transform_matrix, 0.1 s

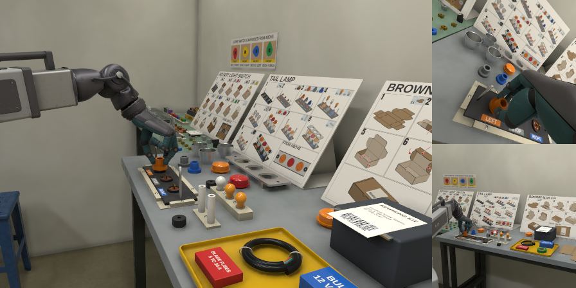R 573 371 44, 1 1 -100, 99 12 1, 16, tips 15 30 122, 24 60 122, 6 62 123, -8 29 64, -17 31 56. Base. Camera 638 -459 282, 10 97 -23, 100 -9 3
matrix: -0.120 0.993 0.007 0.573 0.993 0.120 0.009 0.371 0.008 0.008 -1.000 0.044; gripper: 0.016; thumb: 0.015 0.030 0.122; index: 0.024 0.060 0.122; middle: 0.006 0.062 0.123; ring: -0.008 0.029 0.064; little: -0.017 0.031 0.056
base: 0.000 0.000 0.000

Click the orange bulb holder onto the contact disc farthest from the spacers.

matrix: -0.120 0.993 0.007 0.574 0.993 0.120 0.008 0.370 0.007 0.008 -1.000 0.042; gripper: 0.001; thumb: 0.017 0.044 0.117; index: 0.023 0.053 0.120; middle: 0.006 0.055 0.120; ring: -0.008 0.029 0.063; little: -0.016 0.031 0.057
